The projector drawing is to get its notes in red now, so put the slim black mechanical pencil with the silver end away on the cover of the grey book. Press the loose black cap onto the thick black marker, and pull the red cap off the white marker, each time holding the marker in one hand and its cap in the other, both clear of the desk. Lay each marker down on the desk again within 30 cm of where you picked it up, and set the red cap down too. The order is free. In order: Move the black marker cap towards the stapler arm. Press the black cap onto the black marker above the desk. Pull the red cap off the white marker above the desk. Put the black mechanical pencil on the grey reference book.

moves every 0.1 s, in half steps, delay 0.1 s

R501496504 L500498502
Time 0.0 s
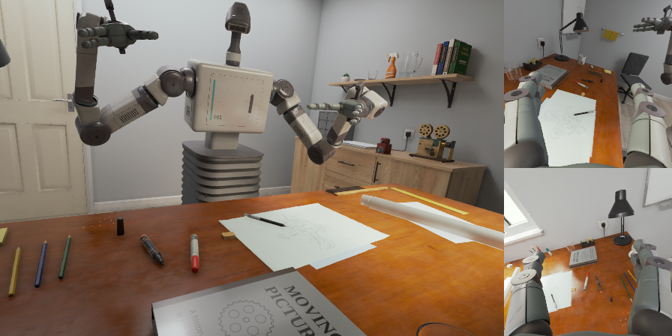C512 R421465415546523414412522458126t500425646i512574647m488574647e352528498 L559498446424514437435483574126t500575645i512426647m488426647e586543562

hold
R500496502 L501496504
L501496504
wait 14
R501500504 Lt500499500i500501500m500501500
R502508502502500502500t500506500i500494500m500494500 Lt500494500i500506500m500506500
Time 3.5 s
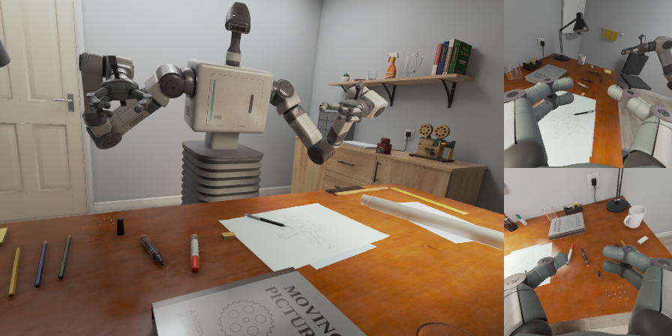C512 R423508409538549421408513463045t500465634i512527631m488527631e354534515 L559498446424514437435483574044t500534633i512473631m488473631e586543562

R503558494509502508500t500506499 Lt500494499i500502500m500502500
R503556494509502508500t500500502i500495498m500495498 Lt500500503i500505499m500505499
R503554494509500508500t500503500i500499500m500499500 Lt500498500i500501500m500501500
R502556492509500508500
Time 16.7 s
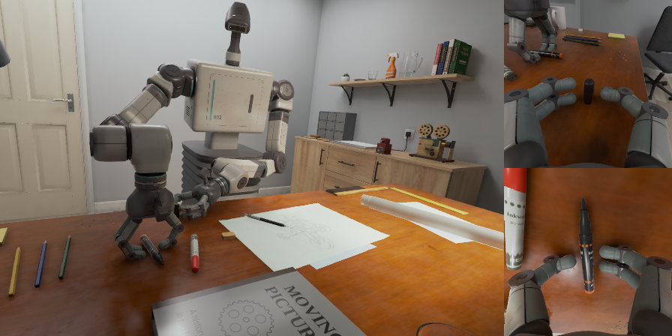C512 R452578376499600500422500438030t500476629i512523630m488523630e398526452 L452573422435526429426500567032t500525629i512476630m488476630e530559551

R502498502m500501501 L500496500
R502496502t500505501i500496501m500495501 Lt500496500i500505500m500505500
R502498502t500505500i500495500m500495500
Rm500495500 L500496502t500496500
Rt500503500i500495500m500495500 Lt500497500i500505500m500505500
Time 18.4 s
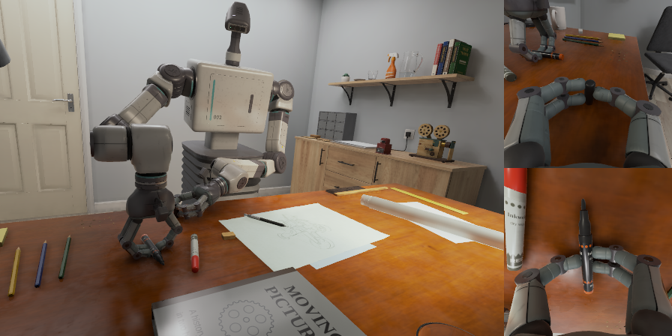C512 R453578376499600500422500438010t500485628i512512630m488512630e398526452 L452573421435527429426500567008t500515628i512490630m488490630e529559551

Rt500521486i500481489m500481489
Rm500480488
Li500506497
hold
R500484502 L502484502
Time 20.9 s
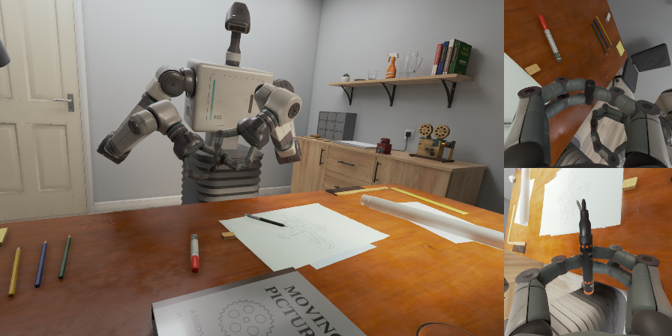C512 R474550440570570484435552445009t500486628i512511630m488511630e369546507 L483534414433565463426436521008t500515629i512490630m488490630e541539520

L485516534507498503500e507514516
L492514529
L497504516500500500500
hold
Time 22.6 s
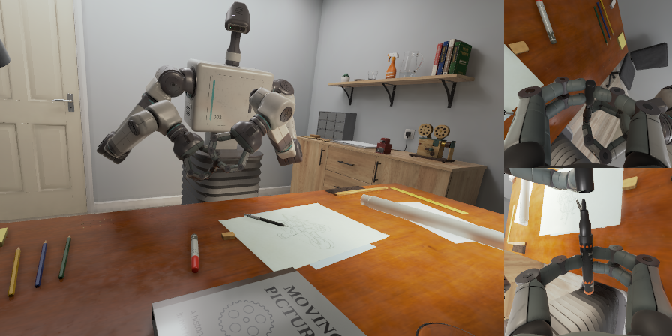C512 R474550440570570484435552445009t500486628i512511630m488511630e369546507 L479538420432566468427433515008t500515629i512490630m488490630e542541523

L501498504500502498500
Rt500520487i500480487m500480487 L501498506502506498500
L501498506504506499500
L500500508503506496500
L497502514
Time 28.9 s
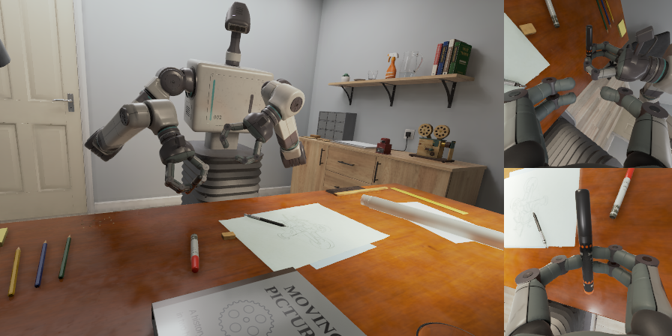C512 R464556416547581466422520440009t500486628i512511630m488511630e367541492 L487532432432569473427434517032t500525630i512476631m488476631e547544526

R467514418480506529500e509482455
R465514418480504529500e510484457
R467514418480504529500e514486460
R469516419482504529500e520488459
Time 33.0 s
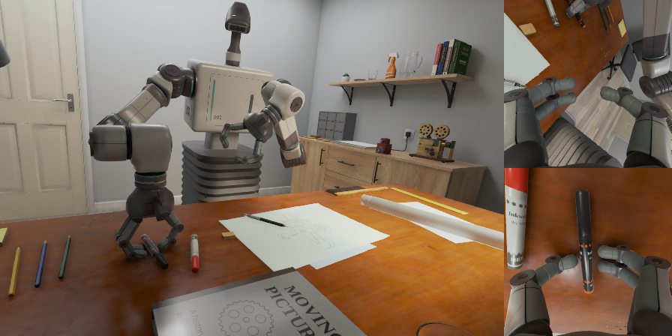C512 R453578376500600500422500438026t500478629i512521631m488521630e396526452 L487532432432569473427434517032t500525630i512476631m488476631e547544527

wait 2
R499472504498500500500t500498500i500502500m500502500 L509494504497496495500
R499450506494500499500 L519490506496490489500
R498452510482500497500 L527488509493486484500
R497468518473500495500 L531486510492484480500
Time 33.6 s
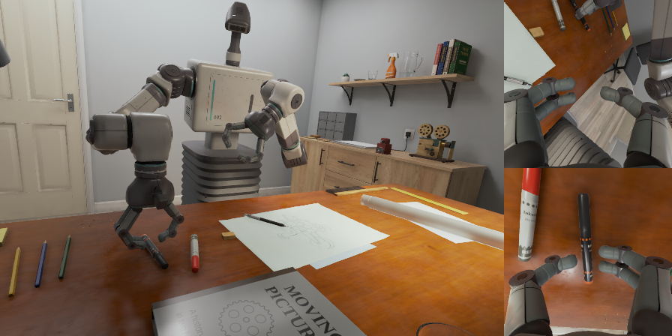C512 R453572376501600496422498438028t500477629i512522631m488522630e394525452 L490531433438572469422439514032t500525630i512476631m488476631e548544527

R496478522467500492500 L533486508492484480500
R496478520465500491500e444510538 L531486506491486482500
R496478520465500491500e445508540 L525490507493488484500
R496478520465500491500 L519492506494490489500
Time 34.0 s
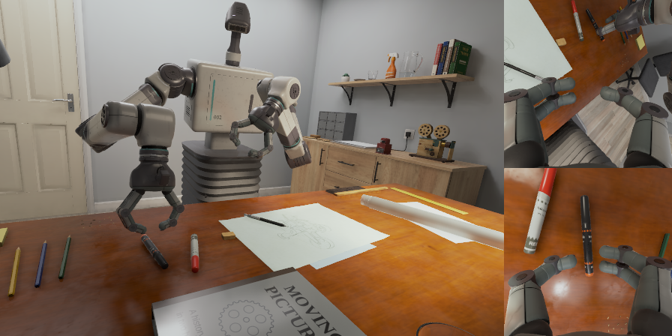C512 R452567380506595471421487440029t500476629i512523631m488523630e381526459 L497529434452577457413451509032t500525630i512476631m488476631e552544528

R500478520465502491500 L509494504
R508478522468506488500
R524482523477512481500
R538486524486518477500
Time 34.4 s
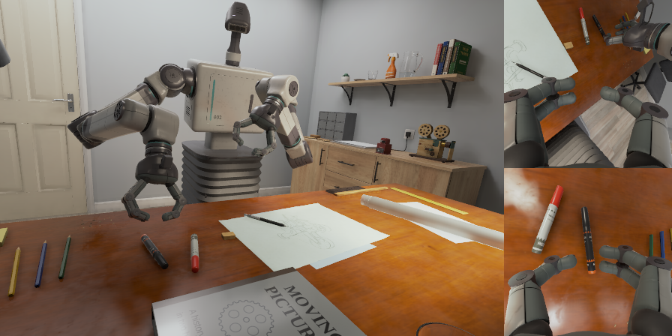C512 R453563383513585448418480447029t500476629i512523631m488523630e370525468 L499528434457578455411455507032t500525630i512476631m488476631e554543529

R547492519496522477500
R551496518505526476500e542544504
R554496517507524475500e548544503
R548498515507522477500
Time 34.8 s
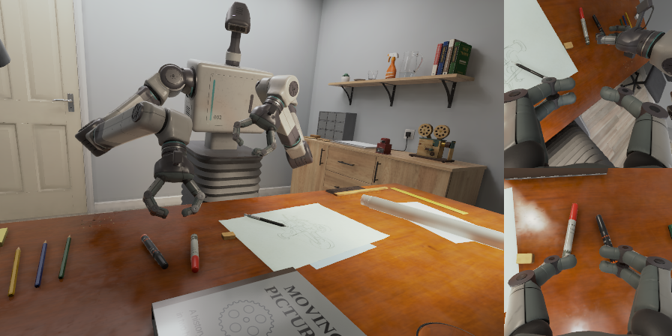C512 R463562387519581445407496462029t500476629i512523631m488523630e374531470 L499528434457578455411454507032t500525630i512476631m488476631e554544528

R536498513505518483500
R528498512504512489500
R515496505501506494500
hold
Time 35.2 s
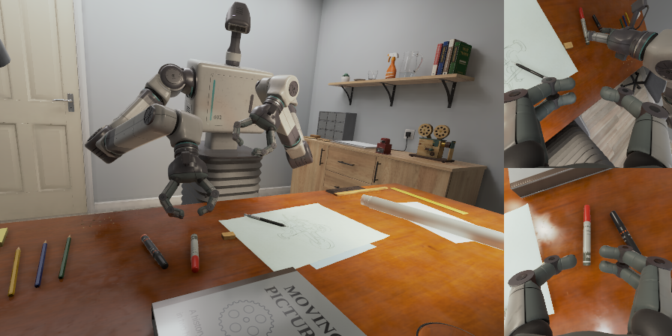C512 R471562389522581445404508474029t500476629i512523631m488523630e380537471 L499528434457578455411454507032t500525630i512476631m488476631e554543528

R500496502
hold
R500498502502500500500
R502502498507500503500
R503504494513500505500
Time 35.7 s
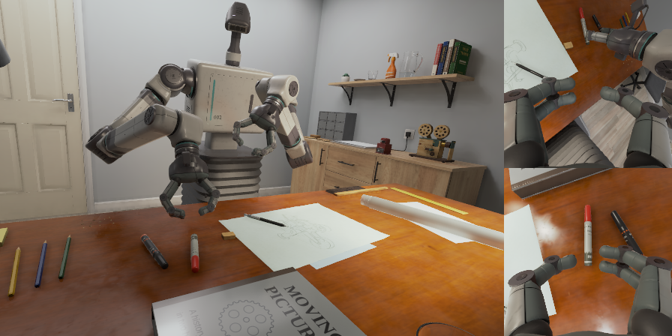C512 R471562389522581445404508474029t500476629i512523631m488523630e381537471 L499528434457578455411454507032t500525630i512476631m488476631e554543528

R506508491519500508500
R506512489526500511500
R508514489530500512500
R509514487530502512500
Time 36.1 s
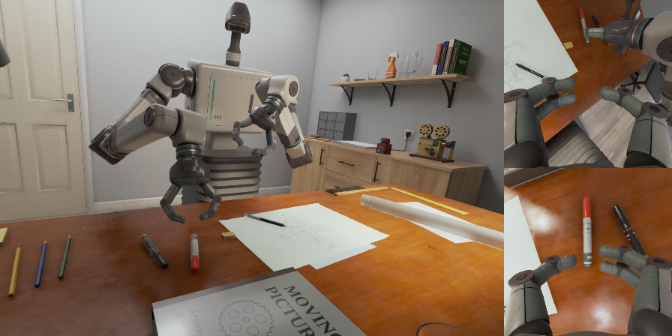C512 R472565387517589458403506475029t500476629i512523631m488523630e388537465 L499528434457578455411454507032t500525630i512476631m488476631e554543528

R509516487530502512500
R507514487530500512500e547470456
R507516487530500512500e544460452
R505516487528500512500e547460458
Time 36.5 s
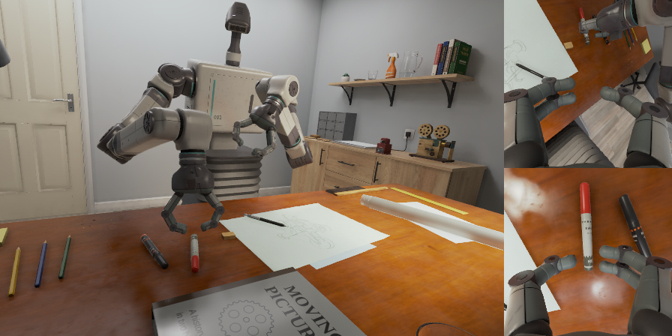C512 R473570384508598480403503477029t500476629i512523631m488523630e399532457 L499528434457578455411454507032t500525630i512476631m488476631e554544528

R506520491525500509500e547472470
R505522495517500505500e537478477
R502526500509500504500e521486488
R500520500t500504500i500497500m500498500e509492494
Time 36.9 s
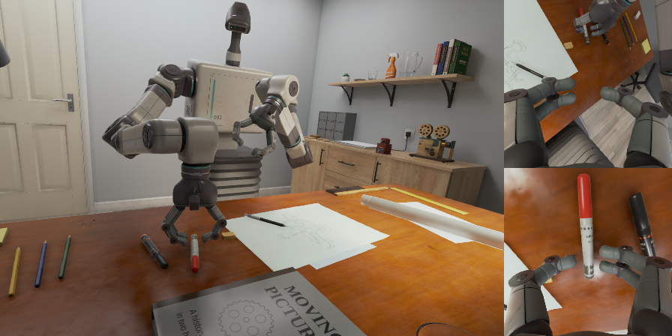C512 R474575382501600499403501477029t500476629i512523631m488523630e407526450 L499528434457578455411454507032t500525630i512476631m488476631e554544528

R500514502t500506500i500495500m500495500
Ri500495500
Ri500495500m500495500
Rt500502500i500495500m500495500
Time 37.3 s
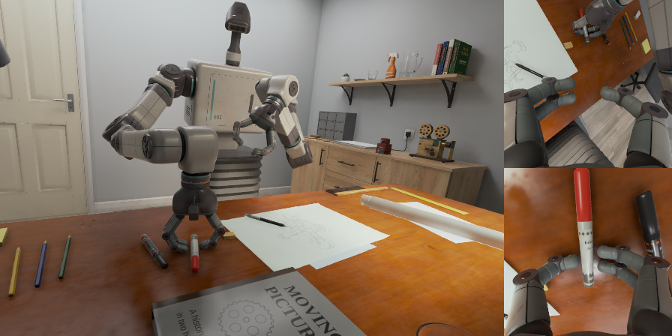C512 R474578382500600500403500477021t500481629i512519630m488519630e407525449 L499528434457578455411454507032t500525630i512476631m488476631e554543529

Ri500495500m500495500
Rt500502500i500495500m500495500
Rt500503500i500495500m500496500
Rt500499500i500500501m500495500
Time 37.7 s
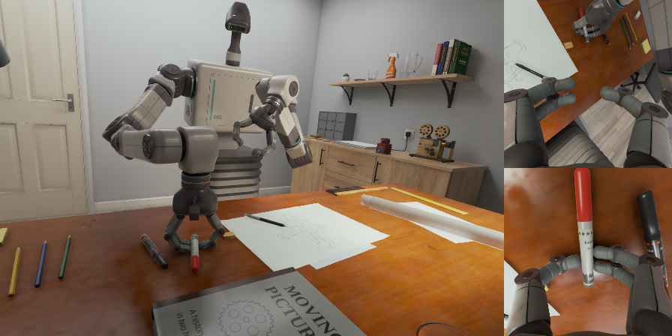C512 R474578382500600500403500477014t500483629i512514630m488514630e407525449 L499528434457578455411454507032t500525630i512476631m488476631e554543529

Rt500504498i500497499m500497499
Rt500513492i500490494m500490494
Rt500521485i500484489m500485489
Rt500521484i500482488m500483488
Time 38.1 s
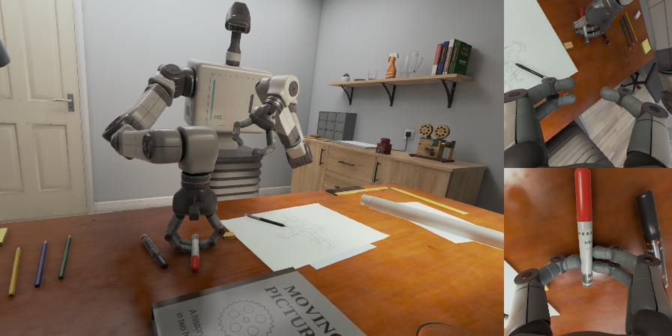C512 R474578382500600500403500477011t500484629i512512630m488512630e407525449 L499528434457578455411454507032t500525630i512476631m488476631e554543529

R502494502t500521486i500481489m500482489 Lt500499500i500501500m500501500
R502472502 L500500500502500502500
R501448506 L500502498501502504500
R502436523500500492500 L498502498503504507500i500501500
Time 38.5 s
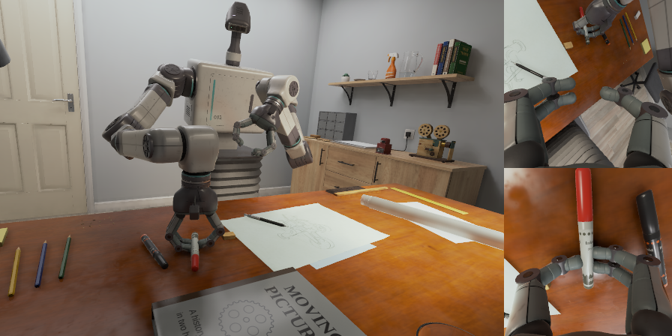C512 R474577382500600500403500477009t500486627i512512630m488512629e407524449 L499528434456578455412454506031t500525630i512476631m488477631e554543528

R504434544497500483500 L496504497504504509500
R507450567497498475500 L495506495504504511500
R508466583496498469500e438536545 L495508493504504513500e500500500
R511474590497498465500 L496510491503506515500
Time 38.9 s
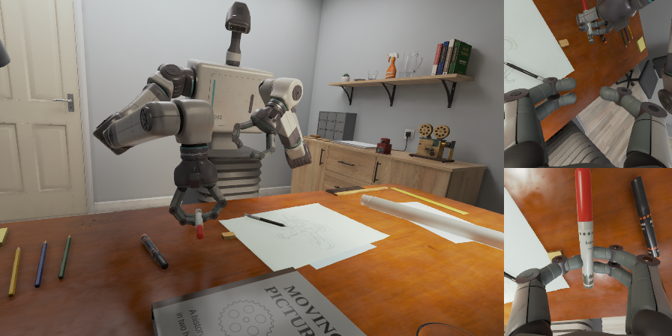C512 R475564391512599498403511477009t500486627i512512630m488512629e398525452 L498530432450576459415448508030t500524630i512477631m488477631e552544529

R511474590497498463500 L496510489505506515500
R511474590497498463500 L496510489505506515500
R511474590497498465500 L496510491505506515500
R511476588496496467500e446524567 L496508491505506515500
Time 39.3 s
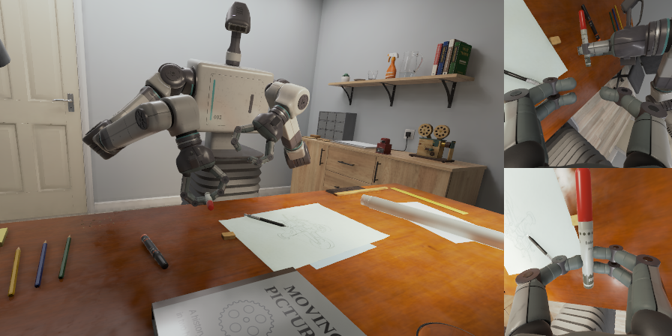C512 R478559410539592495410536475009t500486627i512512630m488512629e382532465 L496533430440571464422438509030t500524630i512477631m488477631e552544529

R511476590497496465500e451524576 L494508491505506515500
R509478587497498465500e452522578 L494510491506504513500
R509478581496498467500e459518576 L492512490504504513500
R508484565497498475500e474514562 L487516491502504509500
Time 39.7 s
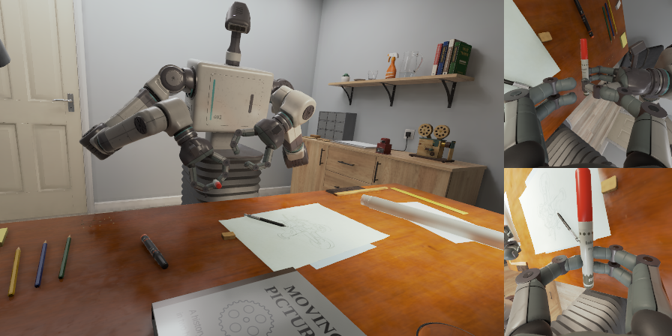C512 R481554429561579493423557471009t500486627i512512630m488512629e370537481 L494535427431566470429430509030t500524630i512477631m488477631e550544528

R508486544499498484500t500520487i500480487 L483514491501502504500
R504492523500498490500 L481516492
L481516494
R502498502 L484510497
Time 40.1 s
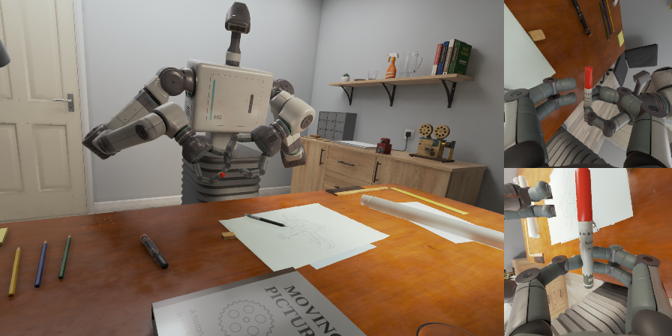C512 R482551439572569493432567470009t500486627i512512630m488512629e365539491 L491539425427563472433427509030t500524630i512477631m488477631e547544527

L490506500
L496502501500500502500
hold
hold
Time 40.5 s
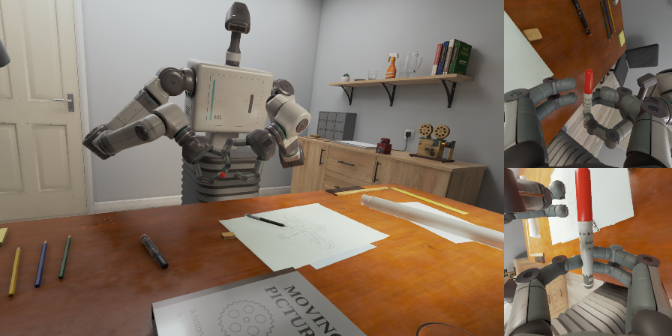C512 R482551439572569494433567470009t500486627i512512630m488512629e365539492 L488541424427562472433426510030t500524630i512477631m488477631e546544527

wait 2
R500496502
L498498502
L488508498500498500500
L476518495502496500500
L474518495
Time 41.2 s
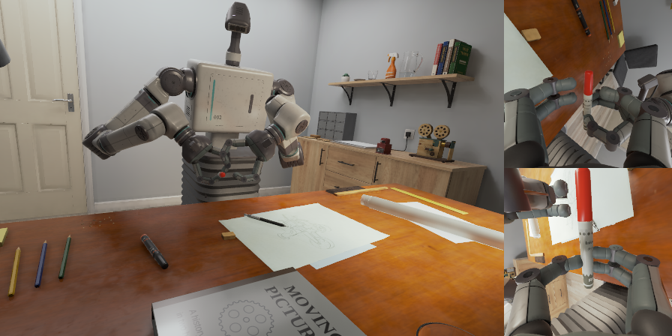C512 R482551439572569494433567470009t500486627i512512630m488512629e365539491 L487542423427562472433426509030t500524630i512477631m488477631e545545527

L480514496t500497500i500503500m500503500
Rt500520488m500481488 L490506498t500495500i500505500m500505500
L496500501i500505500m500505500
L500498502t500496500i500505500m500505500
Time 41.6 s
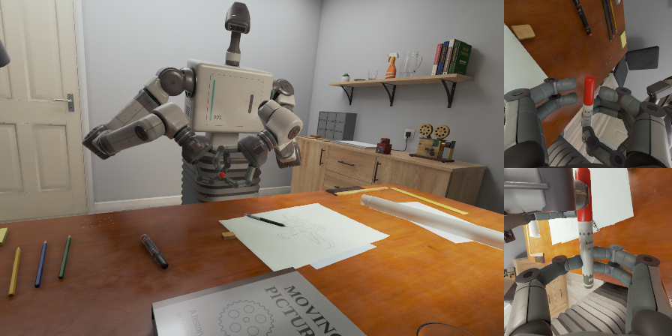C512 R482551439572569494433567470009t500486628i512512630m488512629e365539491 L483546422427562471433426508026t500522630i512479631m488479631e542545527

Li500505500m500505500
Lt500497500i500505500m500505500
Lt500497500i500505500m500505500
Lt500496500i500505500m500505500
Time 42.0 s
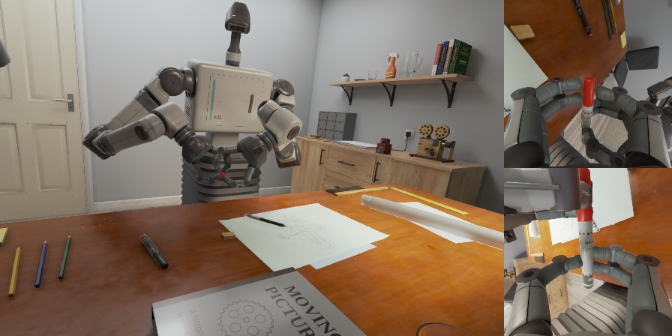C512 R482551439572569494433567470009t500486628i512512630m488511629e365539491 L482546422427562471433426508016t500518630i512485631m488485631e542545527

Lt500496499i500505500m500505499
Lt500501499i500505500m500500499
Lt500499498i500501499m500502498
Lt500497497i500501498m500503498
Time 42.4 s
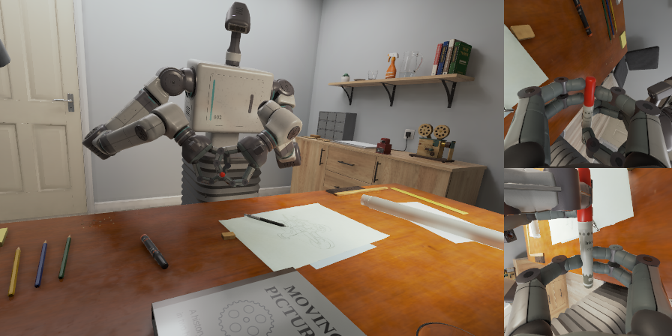C512 R482551439572569494433567470009t500486628i512512630m488511629e365539491 L482546422427562471433426508011t500517630i512490631m488488631e542545527

Lt500494497i500502498m500505498
Lt500492496i500505497m500506497
Lt500486492i500511494m500512494
Lt500479485i500517489m500518489
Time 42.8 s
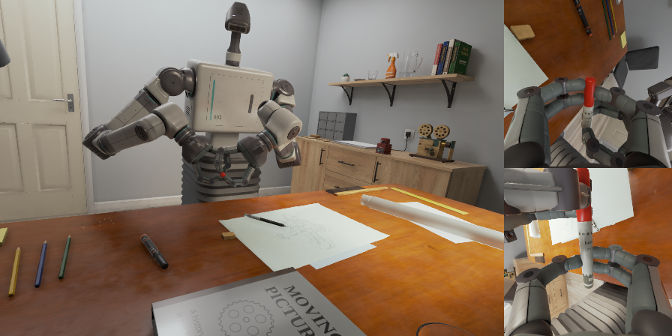C512 R482551439572569494433567469009t500486628i512512630m488512629e365539491 L482546422427562471433426508009t500515629i512489630m488489630e542545527

Lt500479484i500518488m500519488
Lt500478485m500520488
Li500518489
L502496502
R500498508 L502494498
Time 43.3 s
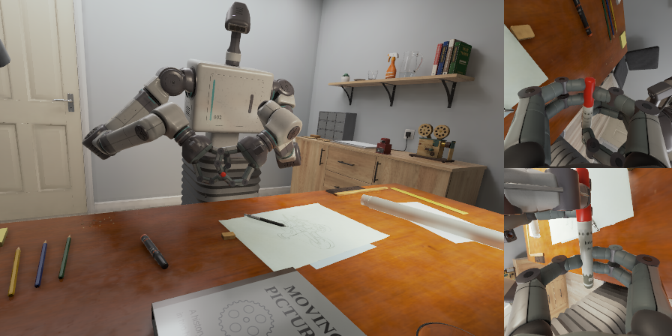C512 R482551439572569494433567469009t500486628i512511630m488511629e365539491 L482546422427562471433426508007t500513628i512490630m488489630e542545527

R500500512 L503494493
R499502516 L504492489
R498504522 L505490485
R498500520 L503492486
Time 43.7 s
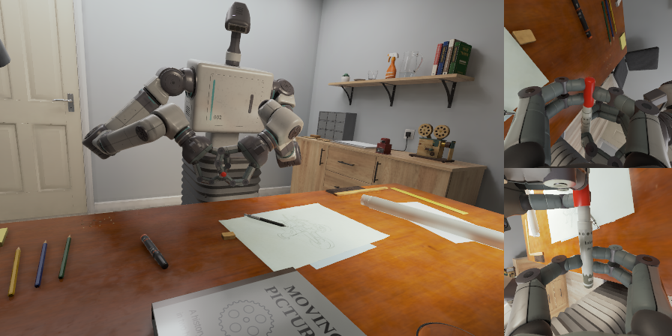C512 R482552441572569494433567470009t500486628i512511630m488511629e365539492 L483546420427562471433426508007t500513628i512490630m488489630e542544526

R498502522 L503492482
R497502524 L504490480
R498502522 L503492482
R497500514 L504492489
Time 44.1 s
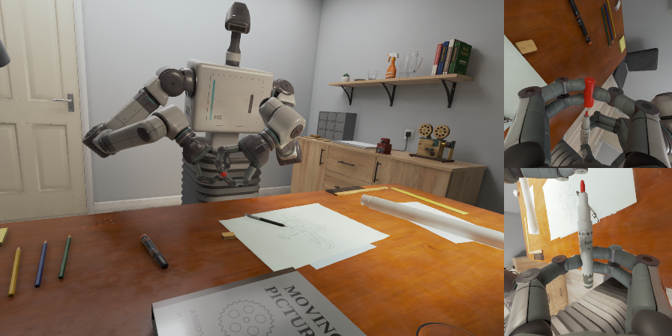C512 R481553445572569494433567470009t500486628i512511630m488511629e363538496 L483544415427562471433426508007t500513628i512490630m488489630e542541522

hold
Li500519488m500520487
R502496502
R501498504t500519489i500482488m500482489 L502496502t500480487i500518489m500519488
R497502507497502504500t500516492i500484490m500485491 L511490496501498496500t500483490i500515491m500516490
R491508504495504507500t500512494i500487492m500488493 L525482499500498492500t500487493i500513493m500514492
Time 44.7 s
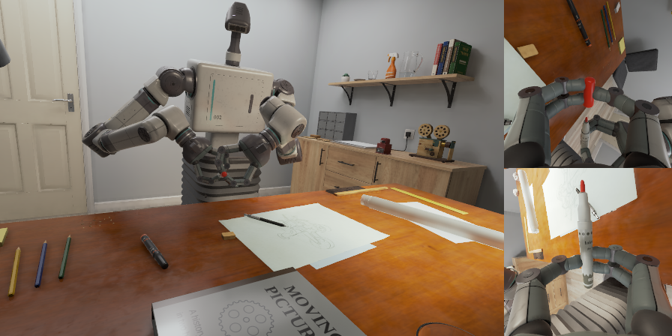C512 R481553446572569494433567470009t500486628i512511630m488511629e362538497 L484544414427562471433426508007t500513628i512490630m488489630e542540521

R490508469487508514500t500509496i500489494m500490495 L541476530501496482500t500490495i500510495m500511494
R489508431482510521500t500508497i500491495m500492496e517496454 L556476566503494474500t500491496i500508496m500510495
R487508412481512523500t500507497i500492495m500493496e525496444 L561476583502494470500t500492496m500509496
R488508406479512524500i500493496m500494497e526494442 L562478588502494468500t500492496i500507496m500508496
